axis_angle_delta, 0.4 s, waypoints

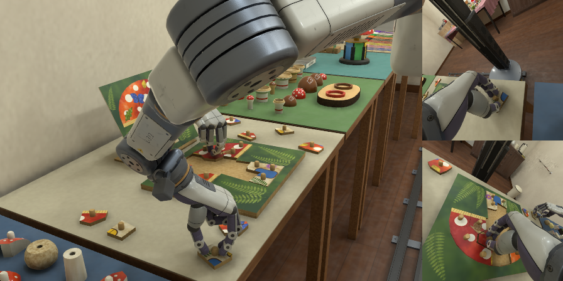R 539 -46 34, 1 0 -100, -91 41 -1, 4, tips 15 36 125, 24 55 126, 6 55 126, -10 41 61, -22 40 55. L 360 322 25, 0 0 -100, 81 59 0, 16, tips 15 -29 124, 24 -59 126, 6 -62 125, -10 -40 66, -21 -39 59. Base. Camera 82 882 483, 41 -83 -38, -90 -44 -2

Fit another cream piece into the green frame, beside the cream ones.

right position: 0.0 -0.5 -0.1; gripper: 0.0; thumb: 0.0 0.6 -0.2; index: 0.0 -0.1 -0.1; middle: 0.0 -0.4 -0.2; ring: 0.0 0.0 0.0; little: 0.0 -0.1 0.0
left position: 0.0 0.0 -0.1; gripper: 0.3; thumb: 0.0 -0.7 0.0; index: 0.0 0.9 0.0; middle: 0.0 0.8 0.0; ring: 0.0 -0.1 -0.1; little: 0.0 0.0 0.0
base: 0.0 0.0 0.0
